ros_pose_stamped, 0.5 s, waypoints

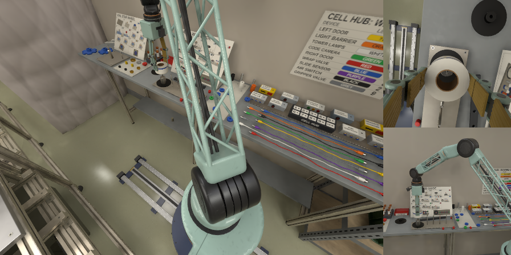R 724 -470 152, 0 0 -100, 1 -100 0, 84. Base. Camera 25 148 612, 37 -51 -77, -81 -59 0
pose: {position: {x: 0.7240, y: -0.4697, z: 0.1521}, orientation: {x: -1.000, y: -0.007, z: 0.001, w: 0.001}}
gripper: {position: 0.0840}
base: {forward: 0.0000, left: 0.0000, turn_left: 0.000}

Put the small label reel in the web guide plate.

pose: {position: {x: 0.7250, y: -0.4694, z: 0.1204}, orientation: {x: -1.000, y: 0.000, z: 0.000, w: 0.000}}
gripper: {position: 0.0736}
base: {forward: -0.0004, left: 0.0000, turn_left: 0.000}
